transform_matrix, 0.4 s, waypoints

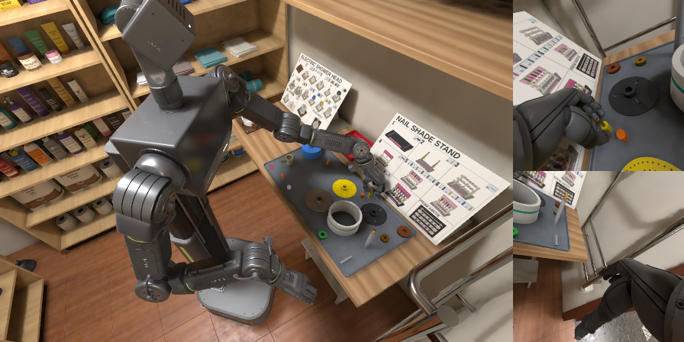R 381 -199 138, 0 0 -100, 100 0 0, 81, tips 13 -10 103, 18 89 104, 3 90 105, -11 90 102, -24 88 86. L 613 269 38, -5 -17 -98, -95 30 0, 24, tips 13 -21 104, 20 -57 105, 5 -57 106, -8 -34 55, -18 -33 50. Base. Camera 415 -419 925, -26 60 -75, 96 27 -11
right matrix: -0.001 1.000 0.001 0.381 1.000 0.001 0.000 -0.199 0.000 0.001 -1.000 0.138; gripper: 0.081; thumb: 0.013 -0.010 0.103; index: 0.018 0.089 0.104; middle: 0.003 0.090 0.105; ring: -0.011 0.090 0.102; little: -0.024 0.088 0.086
left matrix: -0.299 -0.953 -0.053 0.613 -0.938 0.304 -0.170 0.269 0.178 -0.001 -0.984 0.038; gripper: 0.024; thumb: 0.013 -0.021 0.104; index: 0.020 -0.057 0.105; middle: 0.005 -0.057 0.106; ring: -0.008 -0.034 0.055; little: -0.018 -0.033 0.050
base: 0.000 0.000 0.000

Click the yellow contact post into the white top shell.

right matrix: -0.001 1.000 0.002 0.381 1.000 0.001 0.000 -0.199 0.000 0.002 -1.000 0.138
left matrix: -0.298 -0.953 -0.051 0.613 -0.938 0.302 -0.167 0.269 0.175 -0.002 -0.985 0.028; gripper: 0.023; thumb: 0.013 -0.022 0.104; index: 0.020 -0.056 0.105; middle: 0.005 -0.056 0.105; little: -0.017 -0.033 0.050
